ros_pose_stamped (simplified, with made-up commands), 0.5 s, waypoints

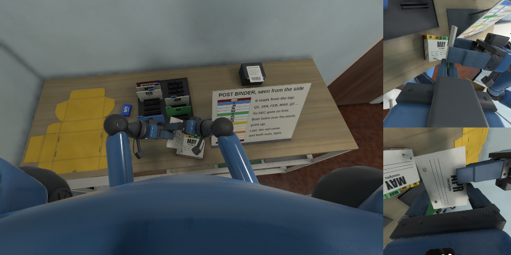R 388 57 169, 26 72 -64, -11 68 73, 89. L 351 92 182, 12 -68 -73, -27 -73 63, 7. Base. Head 0 66. Camera 90 0 855, 41 0 -91, 0 -100 0
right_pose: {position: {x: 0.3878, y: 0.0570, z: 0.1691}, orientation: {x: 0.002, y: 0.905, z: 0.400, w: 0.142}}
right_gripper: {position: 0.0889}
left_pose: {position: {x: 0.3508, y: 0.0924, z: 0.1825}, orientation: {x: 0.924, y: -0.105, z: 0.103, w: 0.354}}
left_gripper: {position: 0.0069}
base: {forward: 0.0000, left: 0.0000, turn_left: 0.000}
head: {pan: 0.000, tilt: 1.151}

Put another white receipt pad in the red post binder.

right_pose: {position: {x: 0.3878, y: 0.0570, z: 0.1689}, orientation: {x: 0.002, y: 0.905, z: 0.400, w: 0.142}}
right_gripper: {position: 0.0789}
left_pose: {position: {x: 0.3510, y: 0.0925, z: 0.1829}, orientation: {x: 0.923, y: -0.104, z: 0.103, w: 0.354}}
left_gripper: {position: 0.0199}
